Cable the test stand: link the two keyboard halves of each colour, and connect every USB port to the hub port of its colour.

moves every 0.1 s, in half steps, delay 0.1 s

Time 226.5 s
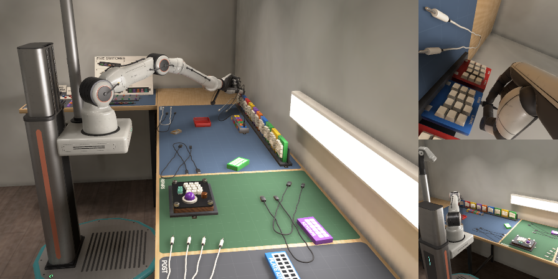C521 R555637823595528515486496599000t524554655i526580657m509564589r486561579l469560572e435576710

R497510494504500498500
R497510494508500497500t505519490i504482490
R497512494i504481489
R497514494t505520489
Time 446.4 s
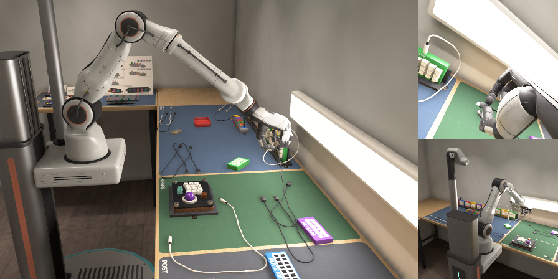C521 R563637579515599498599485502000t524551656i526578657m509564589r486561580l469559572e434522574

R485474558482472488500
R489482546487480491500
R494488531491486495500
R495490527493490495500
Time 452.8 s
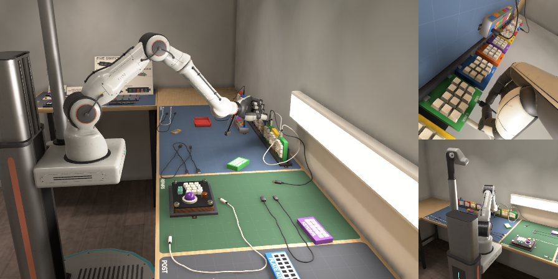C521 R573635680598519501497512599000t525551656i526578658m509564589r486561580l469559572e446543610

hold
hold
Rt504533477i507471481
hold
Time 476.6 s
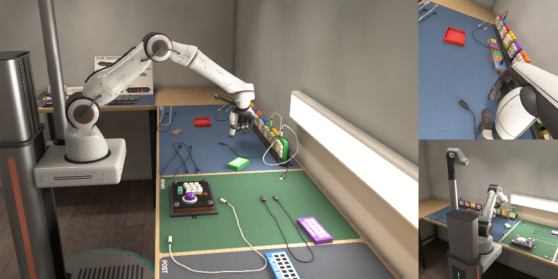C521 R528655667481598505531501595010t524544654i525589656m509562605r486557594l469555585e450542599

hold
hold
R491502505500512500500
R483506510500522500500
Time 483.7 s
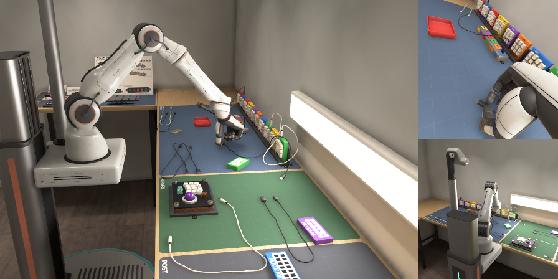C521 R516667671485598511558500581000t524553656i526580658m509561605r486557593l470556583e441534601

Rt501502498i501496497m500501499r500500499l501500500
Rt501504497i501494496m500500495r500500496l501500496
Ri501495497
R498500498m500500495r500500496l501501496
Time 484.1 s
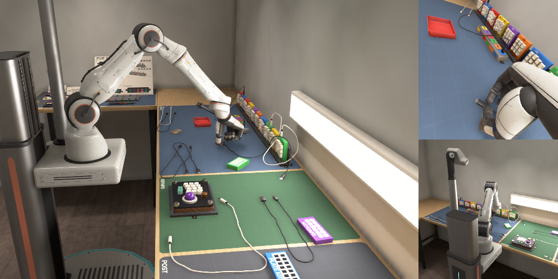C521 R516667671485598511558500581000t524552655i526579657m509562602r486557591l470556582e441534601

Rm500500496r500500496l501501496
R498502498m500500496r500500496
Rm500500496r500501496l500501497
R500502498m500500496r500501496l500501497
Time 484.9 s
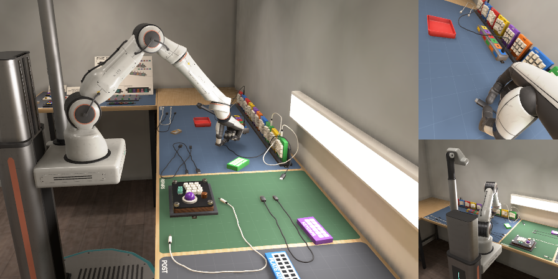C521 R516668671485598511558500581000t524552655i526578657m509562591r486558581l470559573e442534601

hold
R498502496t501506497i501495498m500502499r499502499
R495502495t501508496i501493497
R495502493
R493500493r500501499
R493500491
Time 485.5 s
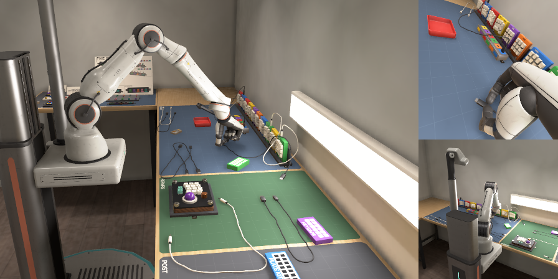C521 R516668670485598511558500581000t524552655i526579657m509564589r486560580l469559573e442534601

R493500491t501508496
R493498491
R493498491
R495498493
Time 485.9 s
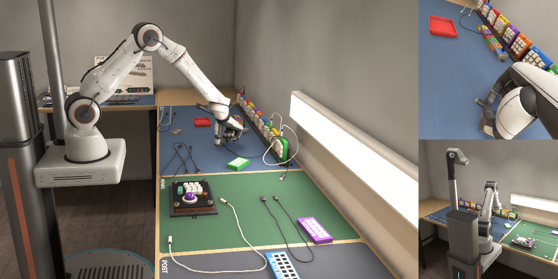C521 R515668669485598511558500581000t524552655i526579657m509564589r486561580l469559573e441533601

R497498494
hold
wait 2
Rt501504498i501496498
Rt500501500i500499500
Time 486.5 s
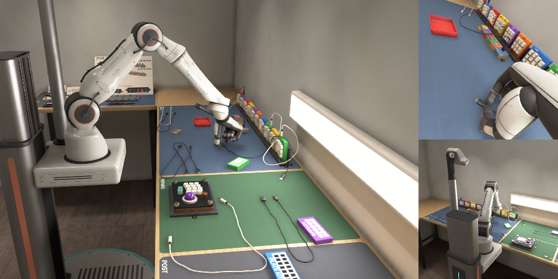C521 R514668668485598511558500581000t524552655i526579657m509564589r486561580l469559573e441533600

Rt500499500i500501500
Rt500498500i500502500
Rt500497500i500503500
Rt500496500i499503500
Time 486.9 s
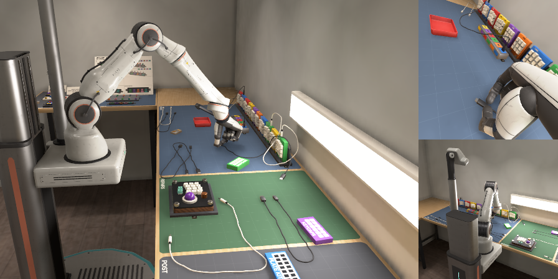C521 R514668668485598511558500582000t524551655i526580657m509564589r486561580l469559573e441533600

Rt500498500i499505500m500499505r500498503l501498503
Rm500499508r500496505l501497504
Ri500502500m500500508r500498508l501497508
Rm500502506r500499505l500499505
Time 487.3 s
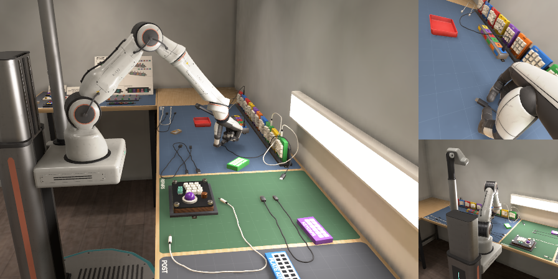C521 R514668668485598511558500581004t524548655i525585657m509563596r486558584l469557576e441533600

R496496500495502505500m500498506r500500503l500499503
R496494502487508512500m500498506r500500503l500500502
R496494504482512514500m500498505r500500503l501500502
R496494504478508517500r500500503l501500502
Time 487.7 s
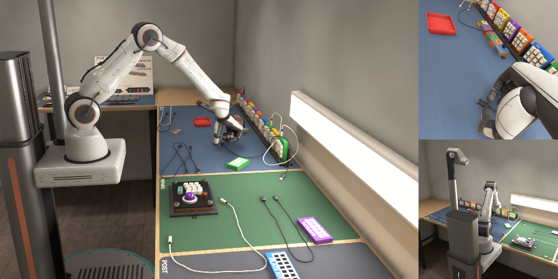C521 R514667668479598506561508579004t524548655i525586657m509562603r486558589l469556581e440533601

R498496504476502517500r500500503l501500503
R500500500483500510500r500500503
R500504498
hold
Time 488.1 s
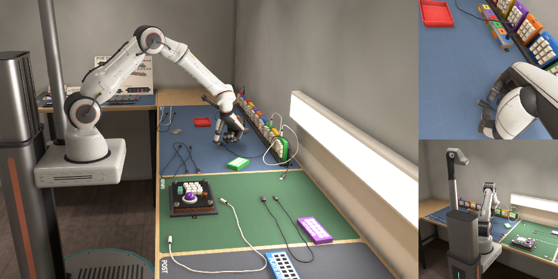C521 R513667669470595493561525575003t524548655i526585657m509561605r486558593l470555584e442536605

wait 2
Rt500503500i500497500
Rt500505500i500495500
hold
Rt500504500i500495500
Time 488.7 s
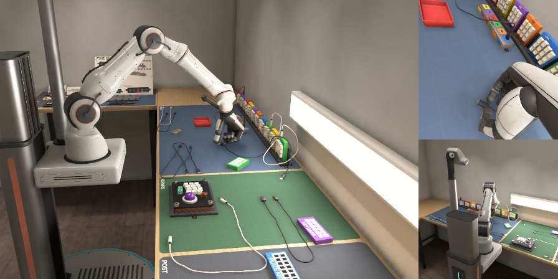C521 R513667669471595493561524575000t524551655i526582657m509561605r486558594l470556585e442536605

Rt500503500i501495500
Rt500500499i500499499
Rt501503497i501497497m500500498r500500498l500500498
Rt501506496i501495496m500499495r500500496l501500496
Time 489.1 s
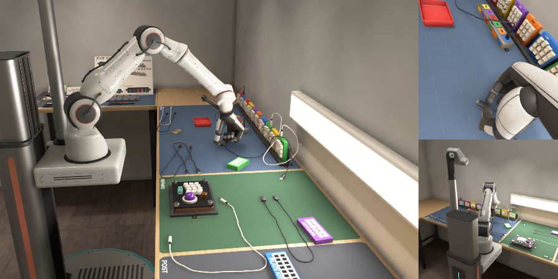C521 R513667668471595493561524575000t524552656i526580657m509561605r486558594l470556585e442536605

Rt501506497r500500496
Rm500500495r500500496l501501496
Rm500500495r500500496l501501496
Rr500501496
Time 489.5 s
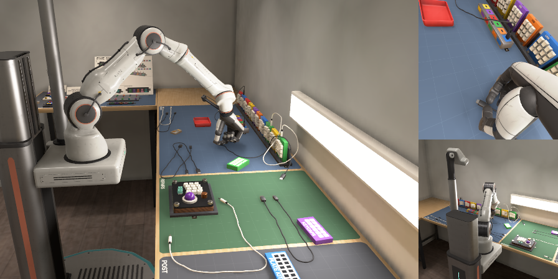C521 R513667668471595493561524575000t524552655i526580656m509561600r486558589l470556580e442536605

Rm500500496r500501496l500501497
Rt501510495i501491496m500500496r499501496l500501497
Rt503519489i504483490m500501497r499501497
Rt505529482i506474482m500502498r499502498l500501498
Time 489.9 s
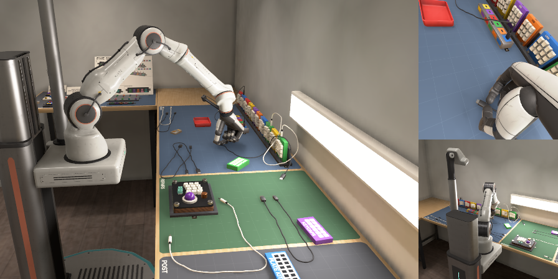C521 R513667668471595493561524575000t524552655i526580656m509561594r486558584l470557576e442536605

R498498498t504530482i506473482m500502498r500502498
R498494498t504531481i506472481m500502498r500502498l500501498
R498492498t504529483i506474483m500501497r500501497
R498488498t503525485i505477485m500501497r499501497l500501498
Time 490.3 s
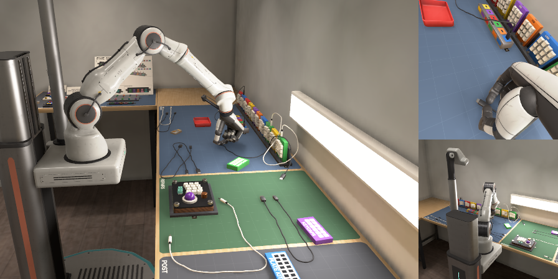C521 R513667668471595493561524575000t525553655i526580657m509563591r486560581l469559573e442536605

R500486498t502521488i504481488m500501496r499501497l500501497
R500486498t501516490i503484491r500501497l500501498
R500490498t501515492i503486493m500500499r500501499
Rm500500501l501500501
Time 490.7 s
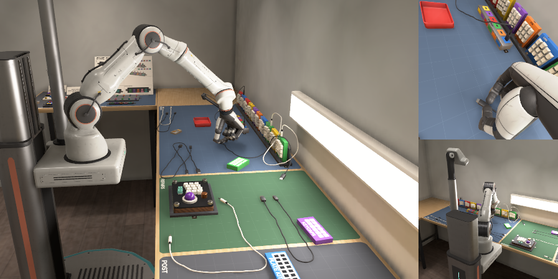C521 R513665668471595493561524575000t525553655i526580657m509565586r485561578l468560570e441535605

hold
hold
Ri502486492m500500501r500500501l501499501
hold
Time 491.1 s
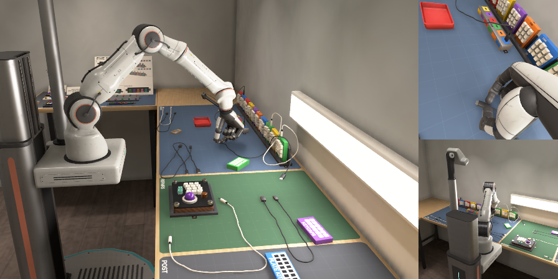C521 R513665668471595493561524575000t524553655i527580658m509565587r486562578l468560571e441535605

R498498498502498502500t502513493i501487492
R498500496510490503500t502511494i501489493
R499500494519484504500t502510494i501490494
R499500494521482506500m500499501
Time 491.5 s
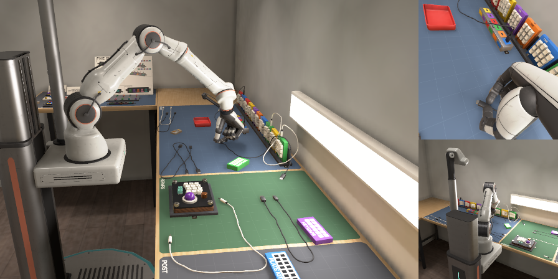C521 R513665668470595495559523578000t524553655i526580657m509565588r486561579l469559572e442536604

R500500496521482506500t502512494i502489494
R500502496521490506500t502513493i502488493
R502500496521500508500t503514493i503487493
R500502496521502510500t503515492i503486492
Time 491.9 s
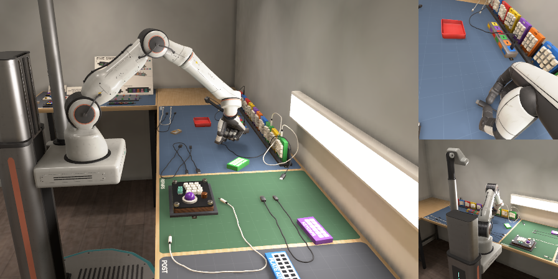C521 R513665668466594505548513587000t524553655i526580657m509564589r486561579l469559572e446539601

R499502494521502510500t502516491i503485491
R499504494524502513500
R499504494528502515500t502516492
R502502496528500515500
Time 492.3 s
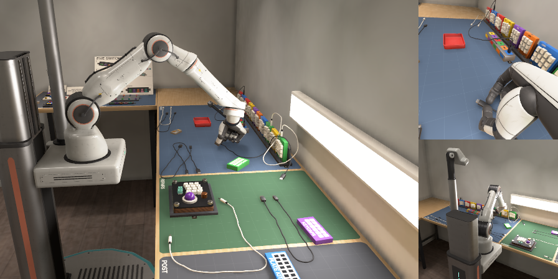C521 R513666668459589520549503587000t525553655i526580657m509564589r486561579l469559572e451543598

R502500496524500513500
R500500496513500509500
R498500498504500500500
R492498501493502489500t501513493i502488493
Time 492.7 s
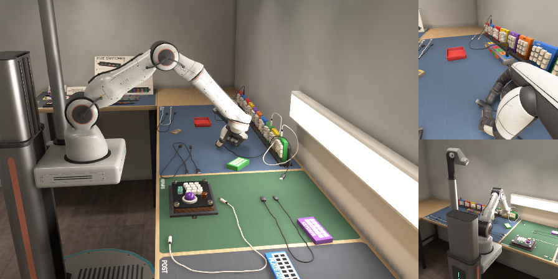C521 R513666669452581533549493587000t525553655i526580657m509564589r486561579l469559572e456550595

R490498503484502480500t501509495i502492495m500501499
R491498505477502477500t501508496i502493496
R492498503475500477500t501509495i502492495
R492498503477500475500t501511495i501490495m500500501
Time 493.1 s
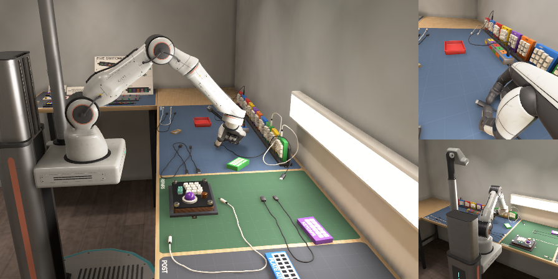C521 R512667669463589525549496587000t525553655i526579657m509565588r486561579l469559572e451543597

R492498503481500474500t501508496i501492496
R494498501488500483500t500502499i500498499m500499500
Rt500499500i501501500m500500499
Rt500498500i500502500
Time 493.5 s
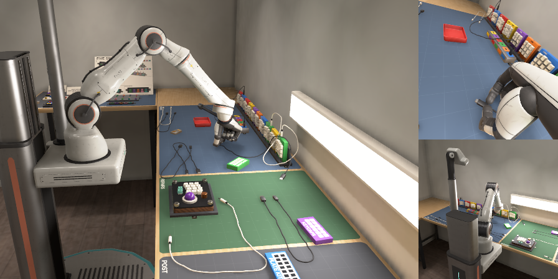C521 R512668669478597513549500587000t525553655i526579657m509564589r486561579l469559572e444536600

Rt500497500i500503500
Rt500494500i499507500m500498506r500498505l501498505
Rt500493500i499508500m500499508l500498504
Rm500499508r500497509l501497508
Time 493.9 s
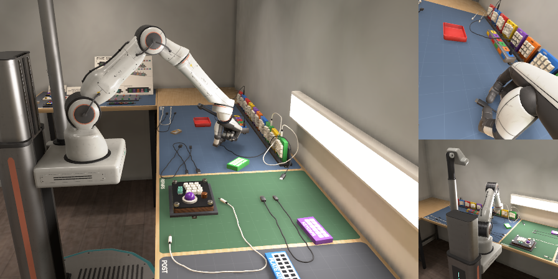C521 R512668669478597512549500587003t525549655i526583657m509564589r486561580l469559573e444536600

Rm499500509r500499506l501499504
Rm499500508r500500505
Rm500499507r500500503l500500502
Rm500500503r500500503
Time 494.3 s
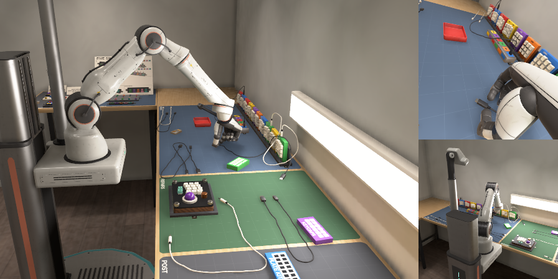C521 R512668669478597512549500587010t525544655i525589657m509563602r486558589l469556580e444536600

R500496498m500500502r500500503l500500502
R498488498m500500501r500499502l501500502
R502480496r500499502l501500502
R511468489l501500502
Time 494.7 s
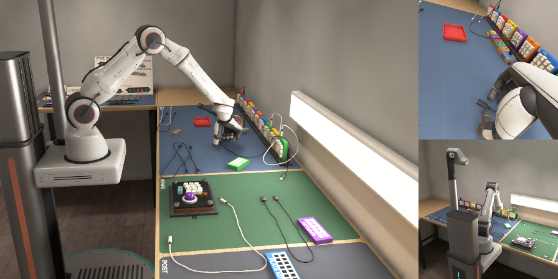C521 R512667669478597512549500587010t525544655i525589657m509562605r486558593l469556582e443535600

R518466484
R513476488
hold
R498498498
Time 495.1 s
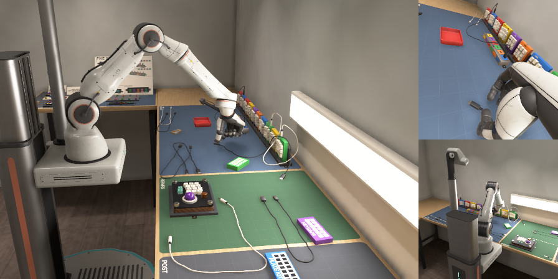C521 R515661667478597513549500587010t525544655i525589657m509562605r486557594l470556584e442534598

hold
R494498499
R482506504496506498500
R473514509492510497500
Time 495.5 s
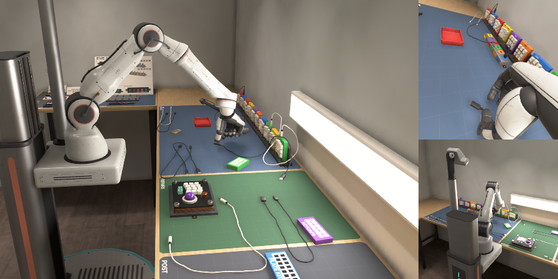C521 R514661667478597512550500587010t525544655i525589657m509562605r486557594l470556584e442533598

R475518509490512497500
R484520504490512497500
R492518499
R496514498
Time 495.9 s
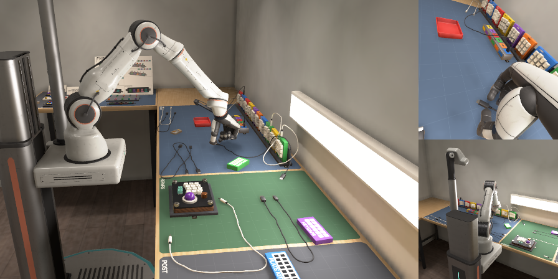C521 R510666669480598507557505582010t525544655i525589657m509562605r486557594l470556584e439531601

R498510498
R498506498
R500500498500500498500
hold
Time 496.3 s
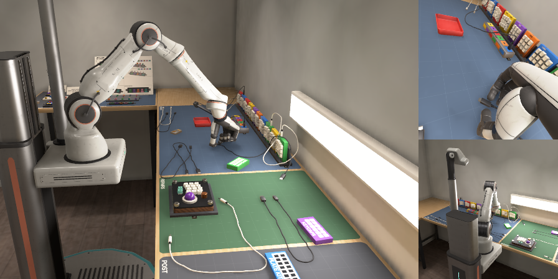C521 R510668669481598507557505582010t525544655i525589657m509562605r486557594l470556584e439532601

R498498498
hold
Rt500503500i500496500
Rt500505500i500494500
hold
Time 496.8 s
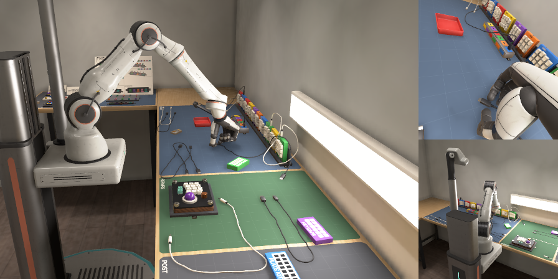C521 R510668669481598507557505582008t525546655i525587657m509562605r486557594l470556584e439532601

Rt500503500i501494500
Rt500502500i501494500
Rt500502500i501494500
Rt500503500i501494500
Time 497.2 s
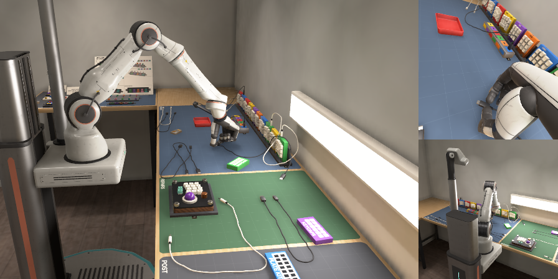C521 R510668669481598507557505582000t525550655i526580657m509562605r486557594l470556584e439532601

Rt500504500i501494500
Rt500501499i500498498
Rt500503497i500496496m500500497r500500497l500500498
Rt500504497m500499495r500500496l500500496
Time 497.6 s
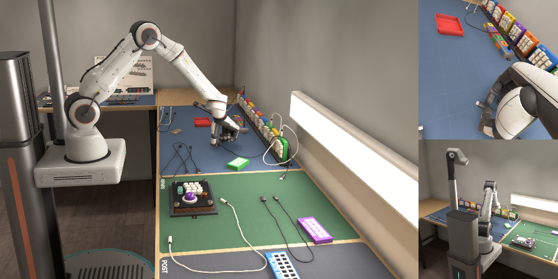C521 R510668669481598507557505582000t525550655i526578658m509562605r486557594l470556584e439532601

Rt501507497i501494497r500500496
Rm500500495r500500496l501501496
Rt501508497i502493497m500500495r500500496l501501497
Ri501493497m500500496r500500496l501501497
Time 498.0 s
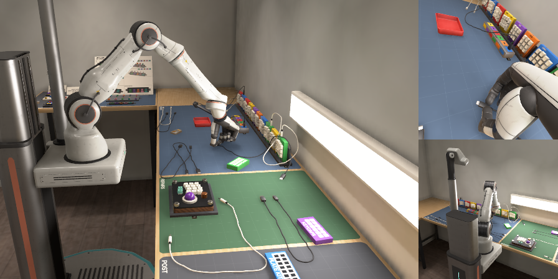C521 R510668669481598507557505582000t525550655i526578657m509561599r486557588l470557579e439532601

R500496498t501506498m500500496r500501496l500501497
R498490498t501508497i501492495m500500496r500501496l500501497
R498482498i502491495m500500496r499501496l500501497
R498472498t501509496m500501497r499501497l500501497
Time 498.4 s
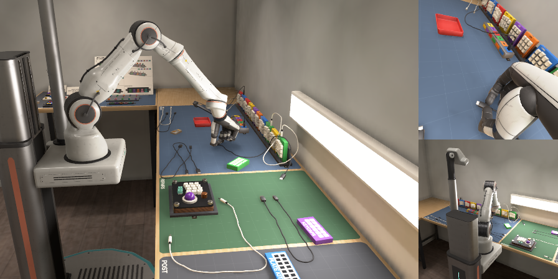C521 R510667669481598507557505582000t525550655i526578658m509561593r486558583l470558575e439532601

R500470498m500501497r499501497l500501498
R500480498
Rm500502498r500502499
hold
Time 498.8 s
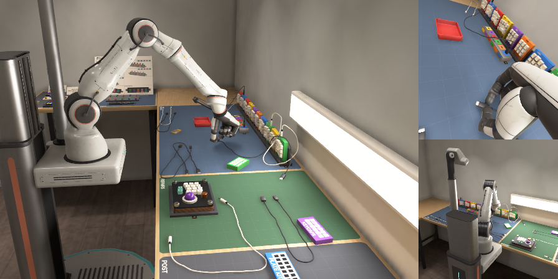C521 R510662669482598507557505582000t525551655i527578658m509562590r486559580l469559573e437530600

hold
R498510498506500497500
R498522498509500495500t501507497i501493496r499501499
R498522496
R500514498502500498500t500505498i500495497r500501499
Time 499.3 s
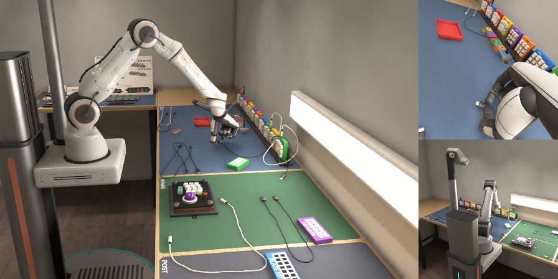C521 R510665669483598510557502582000t525551655i527578658m509564589r486560580l469559573e438531600

R498508498t500502499i500498499r501500500
Rt500499500i500501500
hold
Rt500497500i500502500
